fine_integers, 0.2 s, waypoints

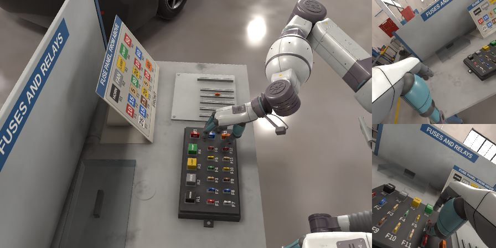R 653 -185 98, 31 8 -95, 95 -4 31, 23, tips 25 29 153, 22 92 155, 9 54 94. L 501 247 288, 0 0 -100, -100 0 0, 119, tips 22 14 152, 30 -130 154, 6 -130 154. Camera 740 411 905, 1 -63 -77, -100 -4 1
65255,-18499,9764,21145,20523,4174,2322,2465,2916,15321,2205,9172,15514,850,5384,9375,50119,24736,28801,-22217,22210,0,11900,2151,1360,15192,2992,-12963,15359,582,-13015,15447

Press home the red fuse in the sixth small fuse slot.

65265,-18490,9757,21148,20526,4171,2888,8581,8348,12674,2794,15758,13613,493,12268,14902,50122,24754,28789,-22222,22204,-8,11900,2151,1360,15192,2992,-12963,15359,582,-13015,15447
